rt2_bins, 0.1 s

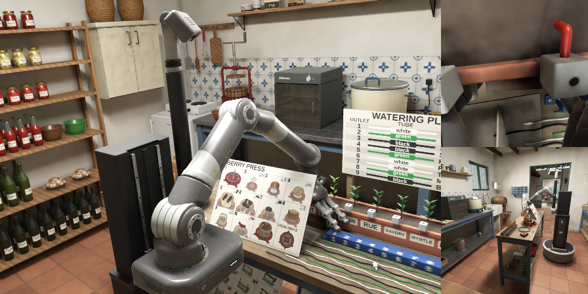R 143 651 31, 9 7 -99, 98 -16 8, 98, tips 0 -61 176, 30 125 156, 0 60 178, -30 124 157. Base. Camera 769 -608 799, -63 72 -30, 76 64 -8

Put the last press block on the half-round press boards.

0 128 128 128 128 128 128 119 128 131 128 128 128 127 128 122 128 128 129 127 128 128 128
